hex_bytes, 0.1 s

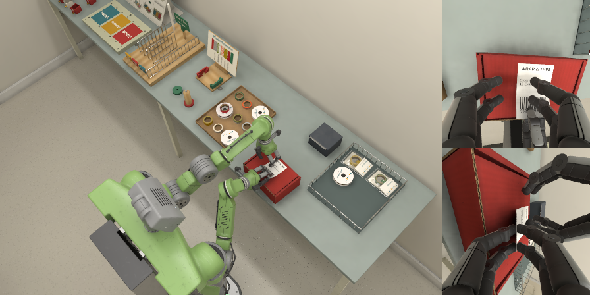R 61 1682 871, 67 52 53, 40 -85 32, 0, tips 18 -5 146, 18 6 146, -18 6 146, -18 -5 147. L 73 1671 946, 10 99 -7, 64 -12 -76, 46, tips 18 31 146, 18 -31 147, -18 -30 146, -18 30 147. Base. Camera 1789, -8 85 52, 100 9 0

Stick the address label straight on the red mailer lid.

800800800800800800FFF80080080080080080080080080080080080081482182885D7F0824A61800800800800800800800800800800800800800800800
